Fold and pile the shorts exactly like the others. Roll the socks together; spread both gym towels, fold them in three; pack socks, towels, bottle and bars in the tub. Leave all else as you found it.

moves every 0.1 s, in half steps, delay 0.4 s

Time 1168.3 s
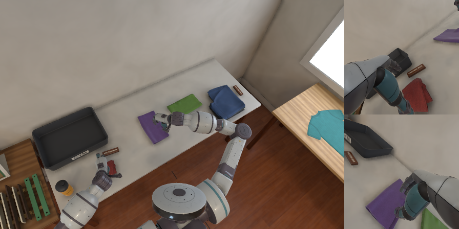C557 R508847447496600504425495566052t521522653i530594655m506595654e644815421 L421856370492598519540521411119t521514652i530370653m505370655e382810233

hold
hold
hold
hold
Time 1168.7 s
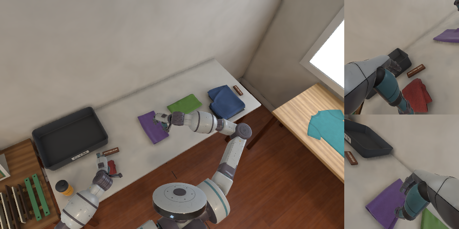C557 R509847447496600503425495566052t521522653i530594655m506595654e645815421 L421856370492598519540521411119t521514652i530370653m505370655e382810234

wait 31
L500508500
L502518501498500499500
L502528501496498499500
L500536503496498499500
L502546504496498499500
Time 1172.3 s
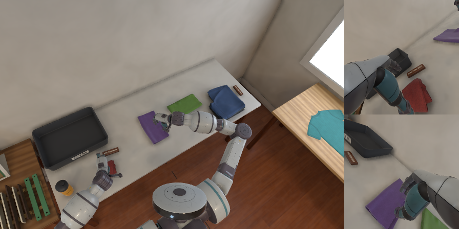C557 R509847448496600503425495566052t521522653i530594655m506595654e645815421 L421856370492598519540521411119t521514652i530370653m505370655e382810233

L502552504494498498500
L499554507491500495500
L495552509487500494500e496502526
L495546509485500493500
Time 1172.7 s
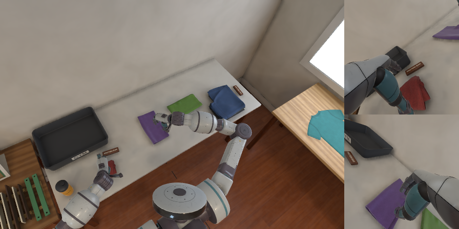C557 R509847448496600503425495566052t521522653i530594655m506595654e645815421 L421861370492598517541518411119t521514652i530370653m505370655e381812235

L497538510487500494500
L498532506490500497500
L497522503494500498500
L499510502
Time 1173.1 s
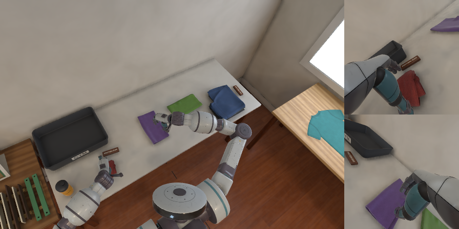C557 R509847447496600503425495566052t521522653i530594655m506595654e645815421 L421872371495599510542511410119t521514652i530370653m505370655e380814240

L500502500498500499500
L500500500
hold
hold
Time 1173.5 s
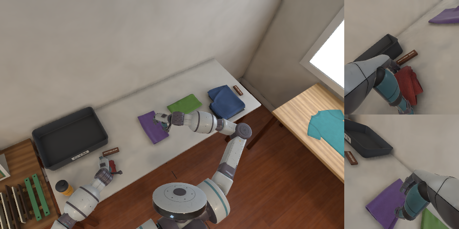C557 R509847448496600503425495566052t521522653i530594655m506595654e645814421 L420879373499600502542502409119t521514652i530370653m505370655e380815244

Lt500493501i500506501m500503499
L499500502t500489501i500510501m500507500
Lt500487501i500511501m500509500
L500500503t500489500i500510500m500510500
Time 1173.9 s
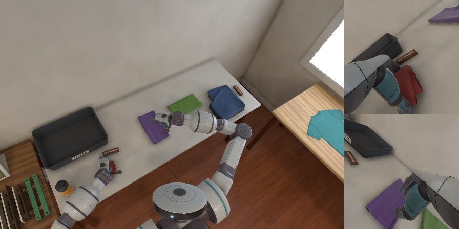C557 R509847448496600503425495566052t521522653i530594655m506595654e645814421 L420880373499600501542502409119t521514652i530370653m505370655e380815244

L500500503t500489500i500510500m500511500
Lt500489500i500510500m500511500
L499500502t500489500i500510500m500511500
L497500503t500489500i500511500m500511500
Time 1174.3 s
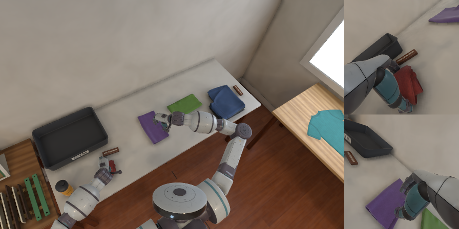C557 R509847448496600503425495566052t521522653i530594655m506595654e645814421 L420880373499600502542502409101t522501653i530382655m506378654e380815245

Lt500489500i500511500m500511500
Lt500490500i500511500m500511500
L500500503t500491500i500511500m500510500
Lt500492500i500511500m500510500
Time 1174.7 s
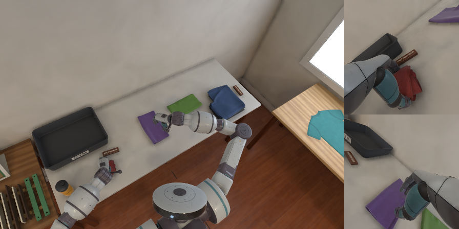C557 R509847448496600503425495566052t521522653i530594655m506595654e645814421 L420880373499600502542502409074t522488653i530395655m506392654e380815245

L499500502t500492500i500505500m500511500
L497500503t500498500i500504500m500505500
Lt500497500m500504500
Lt500497499i500504499
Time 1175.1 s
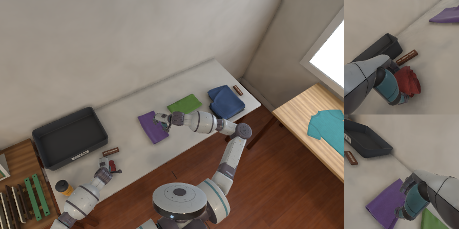C557 R509847447496600503425495566052t521522653i530594655m506595654e645814421 L420880374499600502542502409048t521476653i530409655m506406654e380815245

L499500502t501487498i500509498m500505499
Lt502481496i500513497m500507498
L500500503t501487497i500509498m500505498
L499500504t500495499i500504500m500503500
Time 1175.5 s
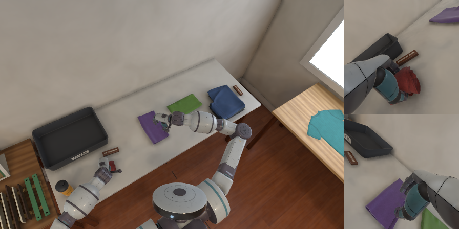C557 R509847448496600503425495566052t521522653i530594655m506595654e645814421 L420879374499600502542502409038t521472653i530414655m506413655e380815246

Lt500501501i500501501
Lt500503501i500500501
L499500502
Li500501500m500501500
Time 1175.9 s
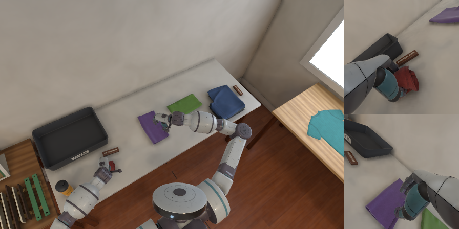C557 R509847447496600503425495566052t521522653i530594655m506595654e645814421 L419879375499600502542502409017t522459651i530423653m506419653e380815246

L500502503t500501500i500501500
L500502503
Lt500501501i500499500
L499500502
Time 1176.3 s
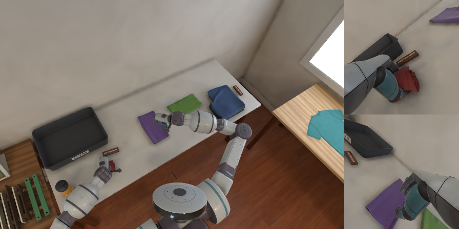C557 R509847447496600503425495566052t521522653i530594655m506595654e645814421 L419879375499600502542502409021t522463652i530423654m506420654e380815246

L497500503
hold
L500500503
hold
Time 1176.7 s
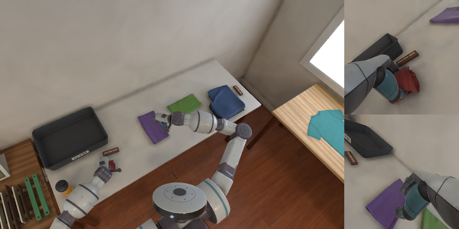C557 R509847448496600503425495566052t521522653i530594655m506595654e645814421 L419880376499600502542502409023t522465653i530423654m506420654e380815247

L499500502
hold
hold
hold
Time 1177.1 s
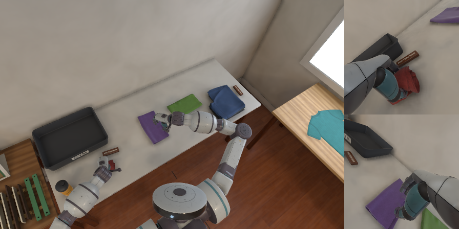C557 R509847448496600503425495566052t521522653i530594655m506595654e645814421 L419879376499600502542502409024t522466653i530422654m506420654e380815247

L500492500
L500480500
L500466500e500482497
L500456500e502474501
L502446501
L500440503
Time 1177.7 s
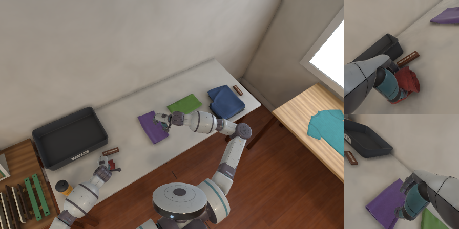C557 R509847448496600503425495566052t521522653i530594655m506595654e645814421 L419878376499600502542502409024t522466653i530422654m506420654e380815247

L498436506
L495436509
L495438512
L493438515e501472514
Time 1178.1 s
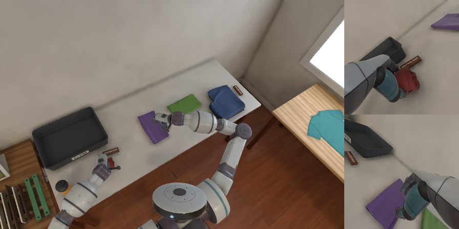C557 R509847448496600503425495566052t521522653i530594655m506595654e645815421 L419869376499600502542502409024t522465653i530422654m506420654e380811247

L490440518e501472517
L489442519498498499500e503474521
L486448525496496499500e502474531
L484452528494494498500e503476539
